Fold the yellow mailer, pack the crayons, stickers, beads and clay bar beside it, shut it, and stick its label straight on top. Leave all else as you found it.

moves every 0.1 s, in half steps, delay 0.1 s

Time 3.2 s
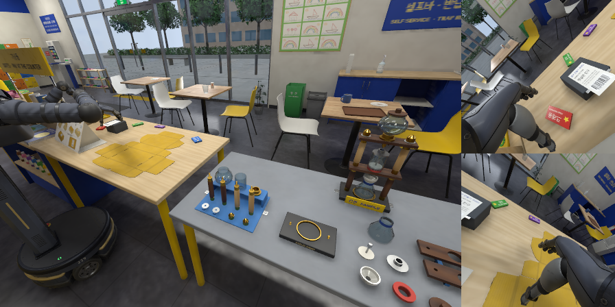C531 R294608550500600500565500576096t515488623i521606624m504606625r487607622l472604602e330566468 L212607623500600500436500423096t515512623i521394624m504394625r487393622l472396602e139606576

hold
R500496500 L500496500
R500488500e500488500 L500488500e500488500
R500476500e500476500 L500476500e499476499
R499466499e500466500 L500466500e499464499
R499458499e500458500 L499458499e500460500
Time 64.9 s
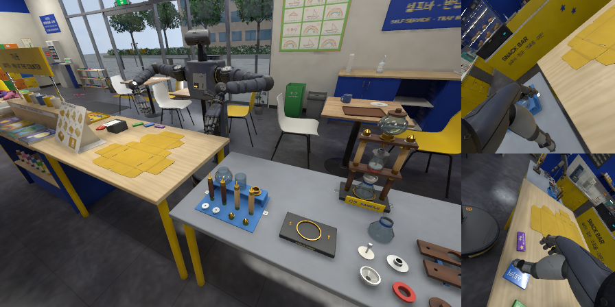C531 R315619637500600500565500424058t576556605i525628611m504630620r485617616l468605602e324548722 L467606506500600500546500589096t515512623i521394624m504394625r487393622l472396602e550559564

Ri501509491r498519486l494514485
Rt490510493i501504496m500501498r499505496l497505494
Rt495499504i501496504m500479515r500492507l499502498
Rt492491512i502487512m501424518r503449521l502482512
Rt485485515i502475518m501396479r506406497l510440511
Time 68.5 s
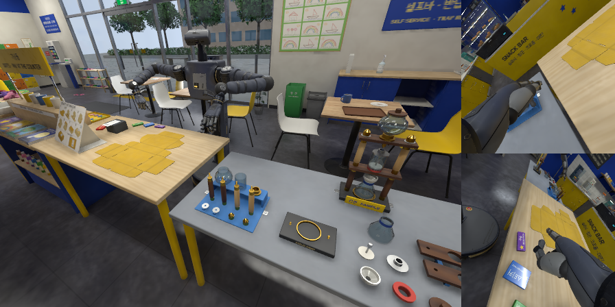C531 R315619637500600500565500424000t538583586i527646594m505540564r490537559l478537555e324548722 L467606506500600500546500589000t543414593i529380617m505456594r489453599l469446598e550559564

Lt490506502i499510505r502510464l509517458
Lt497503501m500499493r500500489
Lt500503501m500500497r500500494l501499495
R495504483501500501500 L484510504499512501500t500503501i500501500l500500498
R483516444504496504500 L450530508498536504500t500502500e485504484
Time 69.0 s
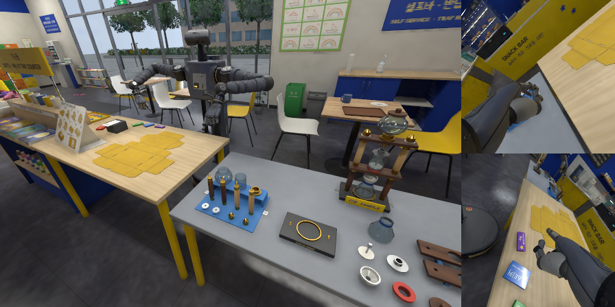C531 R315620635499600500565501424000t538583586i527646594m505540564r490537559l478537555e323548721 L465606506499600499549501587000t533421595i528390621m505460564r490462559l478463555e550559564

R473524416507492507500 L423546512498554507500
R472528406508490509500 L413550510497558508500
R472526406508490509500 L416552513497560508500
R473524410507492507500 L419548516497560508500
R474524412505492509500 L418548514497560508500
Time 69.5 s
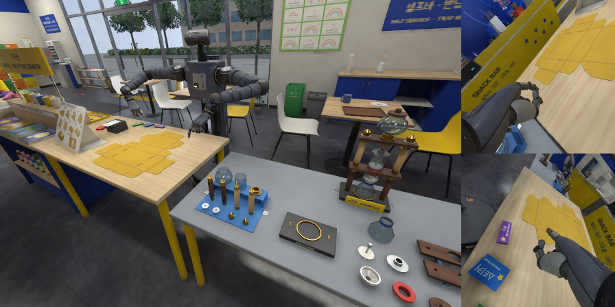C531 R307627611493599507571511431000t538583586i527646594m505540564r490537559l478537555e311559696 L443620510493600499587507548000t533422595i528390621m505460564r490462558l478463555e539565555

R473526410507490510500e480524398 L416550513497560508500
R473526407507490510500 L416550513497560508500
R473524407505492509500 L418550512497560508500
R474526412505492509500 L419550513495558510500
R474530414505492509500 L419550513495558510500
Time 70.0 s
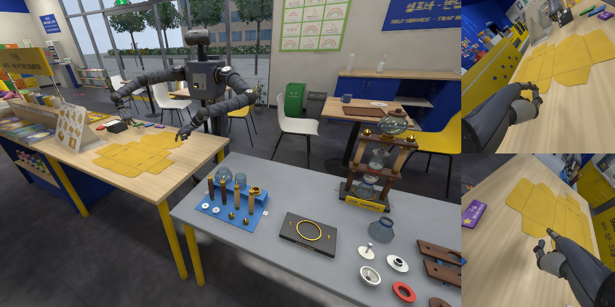C531 R299634586484598513576520438000t538583586i527646594m505540564r490537559l478537555e309566666 L419634513486599503599515493000t533422595i528390621m505460564r490462558l478463555e517578546

R481538433504492507500 L433554511496548507500
R493550463 L460560507497528503500
R500550489 L486554505499510501500
R503536500500500503500 L496538504e484514504
R503522500 L500528503
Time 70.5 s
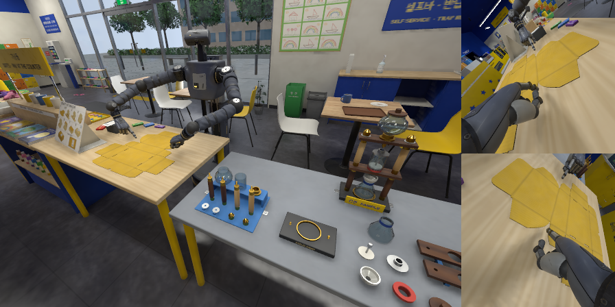C531 R297646576480597515577524441000t538583586i527646594m505540564r490537559l478537555e312573651 L409648515483598506594518470000t533422595i528390621m505460564r490462558l478463555e502588546

R501522499500500500500 L499522499
R501518499 L497518500
hold
hold
L503500500
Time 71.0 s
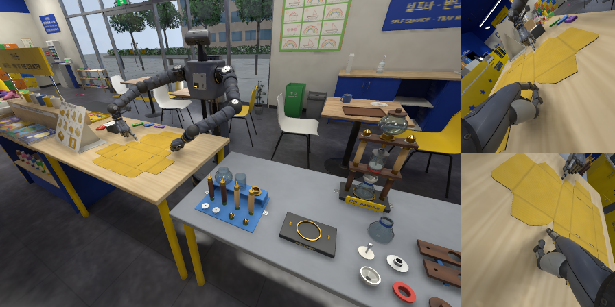C531 R297649576481597515577524441000t538583586i527646594m505540564r490537559l478537555e313574650 L408651515483598505594518470000t533422595i529390621m505460564r490462558l478463555e500589546

hold
R502500496 L496502501
R510502490 L487502504
R517502486 L480502505
R519502485 L477502505
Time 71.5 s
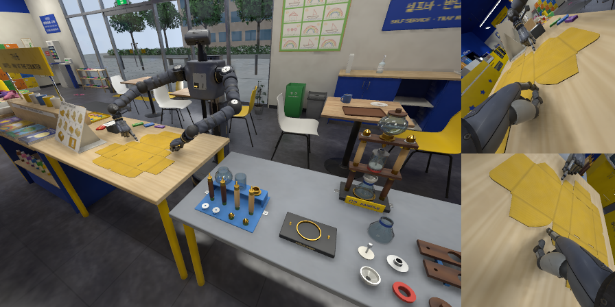C531 R299649574480597515577524441000t538583586i527646594m505540564r490537559l478537555e313575649 L406652516483598505594518470000t533422595i529390621m505460564r490462558l478463555e499590546

R516500485e502492490 L476502506
R516500485i500501498e502494487 L477502505i500501501
R520500492i499503496 L487502510
R527502511i500502497 L508502520
R530500526i500504495 L527502529i501501500
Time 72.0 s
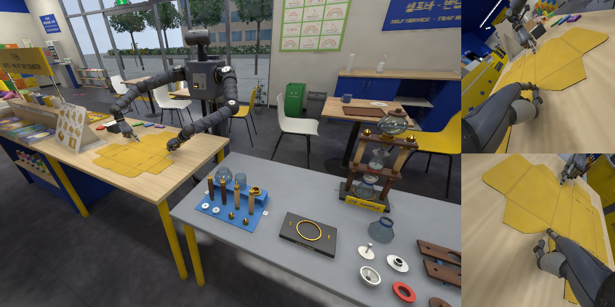C531 R304650573481597515577524441000t538583586i526647592m505540564r490537559l478537555e313574649 L402652518483598505594518470000t533422595i528389621m505460564r490462558l478463555e497590546

R534498534i502503495 L537502534i501502500
R536500535 L540502537i501501500e551492504
R540502537i501497504 L541502538i501502501
R543500539i499494509 L543502539i501503501
R544500544i499493509 L545502542
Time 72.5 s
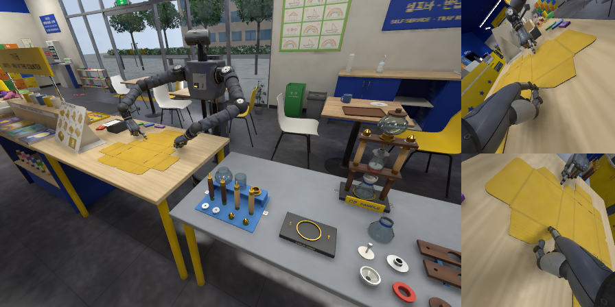C531 R315649582480597514577524441000t538583586i527648591m505540564r490537559l478537555e310572661 L413652528483598505594518471000t533422595i529389621m505460564r490462558l478463555e512589549

R545502545i499491511 L547502544
R550502547i502493509e495488538 L548502545i501503501
R549504550i505492509e496488539 L550502547
R549506550i508495505e498490535 L550502547
R551508551i511501498e499492534 L551502545
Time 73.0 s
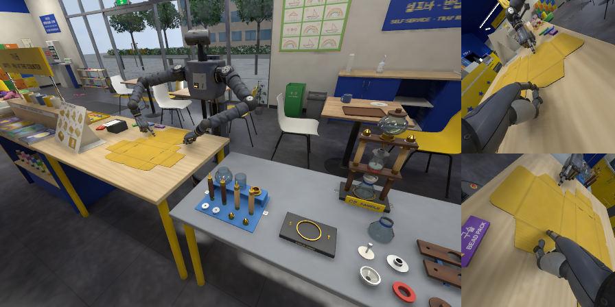C531 R328649595482597513577523440000t538583586i526642599m505540564r490537559l478537555e309569673 L426652541483598505594518471000t533422595i529390621m505460564r490462558l478463555e527586554

R551508551i511503495e499490534 L552502547
R551506551i507503495 L551502548
R550504547i500504495 L550502547501502499500
R548504548i492504494 L551502545
R545502545501500501500i490504494 L550502544
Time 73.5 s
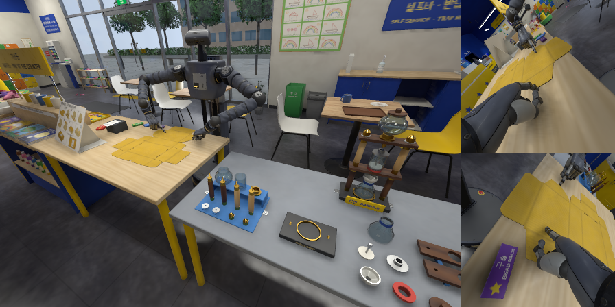C531 R342650608481597514577524441000t538583586i530648592m505540564r490537559l478537555e309567683 L440652554483598506594518470000t533422595i529391621m505460564r490462558l478463555e541580561

R545500542i490504494 L545502542
R544500541i492504494 L543502539
R541502538i499502497 L541502538
R539500535i505497504 L540502537i500501501
R533500532i507496506 L536502532
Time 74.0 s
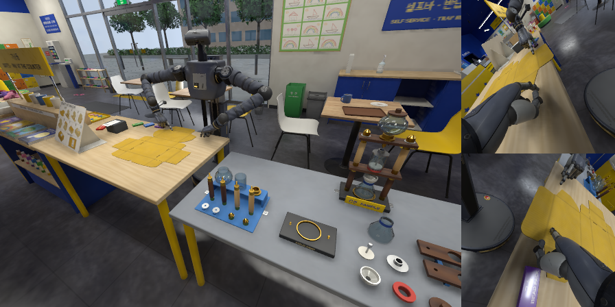C531 R354650619481597515577524441000t538583586i522650589m505540564r490537559l478537555e310566689 L452652565483598506594518470000t533422595i529390621m505460564r490462558l478463555e551574568

R532500531i504495507 L533502529
R523494525i503494508 L528494521
R507484516i504490511 L518480508i500502501
R495472510i505490510 L506458492
R488460508i502496504 L495432474i500499499
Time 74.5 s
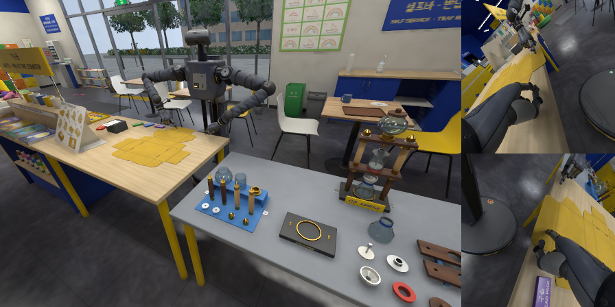C531 R358646625481597515577524441000t538583586i529638602m505540564r490537559l478537555e311564694 L458647569483598506594518470000t533422595i529391622m505460564r490462558l478463555e556567572

R484448512i499504497 L490416463
R480436516i497506494 L484408457
R483442514 L485424467
R491472508i499504495 L492462483
Ri500504495
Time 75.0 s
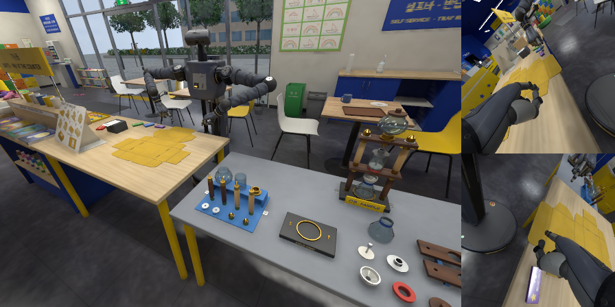C531 R354633628481597514577524441000t538583586i527642599m505540564r490537559l478537555e313557703 L455627560483598505594517470000t533422595i529390621m505460564r490462558l478463555e556563572

Ri500504495
Ri500502497
R500500500
R496500498i500502497 L496502498
R470502476 L471514478e477520472
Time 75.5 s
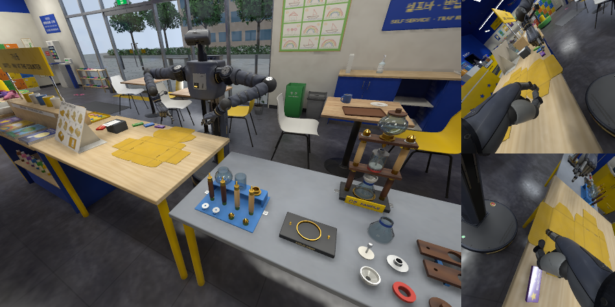C531 R354633628481597515577524441000t538583586i527644597m505540564r490537559l478537555e313557703 L455628560483598506594518470000t533422595i529390621m505460564r490462558l478463555e556563572

R439506453 L439526453500498500500
R424508443500498500500 L421532440500496500500
R421508442 L420534438
R424506445500498500500i501503496e489510456 L423532441497496500500
R427506445e489510450 L427534445
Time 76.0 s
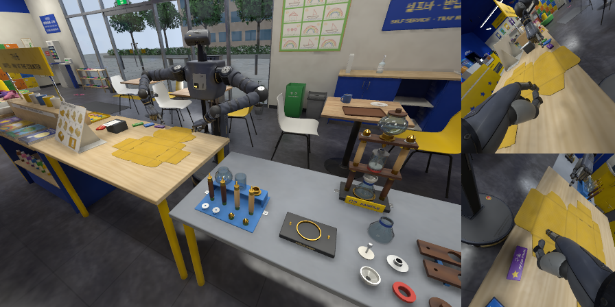C531 R335635614481597515578524442000t538583586i527644596m505540564r490537559l478537555e310561693 L435636545483598506594517472000t533422595i529390621m505460564r490462558l478463555e538577557

R425506444501498501500e489508447 L449546463
R422508444501496501500i500501499 L474556484500498500500
R428510447 L492550494
R436518453499498501500 L499536499
R460536469 L499526501
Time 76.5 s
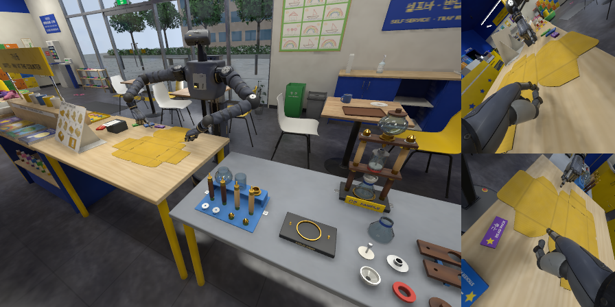C531 R314638599481597515579524444000t538583586i527646594m505540564r490537559l478537555e308564678 L427649539484598505595517473000t533422595i529390621m505460564r490462558l478463555e529585554

R488550487 L497522503
R502542496 L499512501
R503526500
R503520500
R501520499 Li499500500
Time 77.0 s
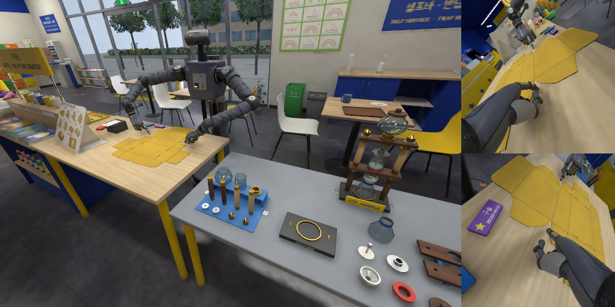C531 R313648597480597514579525444000t538583586i527646594m505540564r490537559l478537555e309568674 L427651540483598505595517473000t533422595i529390621m505460564r490462558l478463555e528587554

R501512499
hold
hold
hold
R509502495 L491502503
R516504488 L481504504
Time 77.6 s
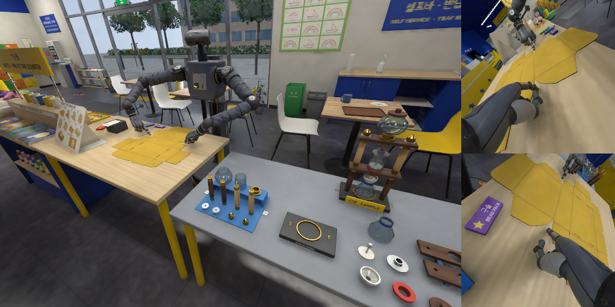C531 R313649597480597514579525444000t538583586i527646594m505540564r490537559l478537555e309569673 L427652540483598505595517473000t533422595i528390621m505460564r490462558l478463555e527587554

R519504485 L477504505
R517504486i500501499 L477504505i501501500
R517504486i500502497 L477506505
R516504488i500503495 L480506505i500501501e482500492
R510504490i500503495 L487506504i500502501
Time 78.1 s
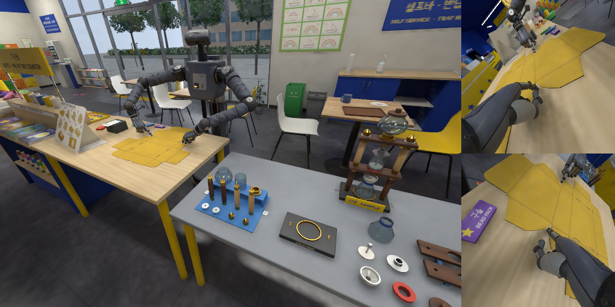C531 R318650593480597514579524444000t538583586i527647592m505540564r490537559l478537555e309570670 L420652541483598505595518473000t533422595i529390621m505460564r490462558l478463555e523588553

Ri500503494 Li500502501
L500506500499500499500
Ri501503494 Li499501501
Ri502503494
hold
R494502503i502503495
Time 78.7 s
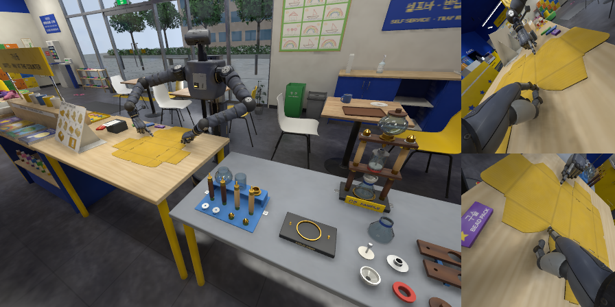C531 R319650592480597514579524444000t538583586i528649589m505540564r490537559l478537555e309570670 L419652541482598505595519473000t533422595i529390621m505460564r490462558l478463555e522588553

R486506508i502502496 L500504500
R490508512i500500501 L507504504
R508504517i499496506 L517504512
R526502525i497493510 L528504521i500501500
R537502531i499491512 L537504528
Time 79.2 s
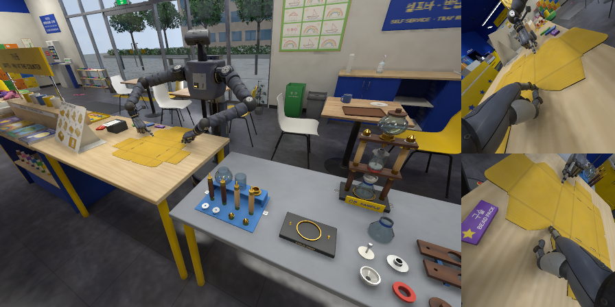C531 R320651596481597514579524443000t538583586i525650589m505540564r490537559l478537555e309570673 L422652543482598505595518473000t533422595i528388621m505460564r490462558l478463555e525587554

R541504535501500501500i502491512 L542504530499502499500i501503501
R544506538i506490512 L543504531i501504501
R544508541503500503500i509490511 L543504534501502499500i501505502
R547510544i509490510 L546502534
R548510545506500503500i509490510e501490521 L547502535500502497500
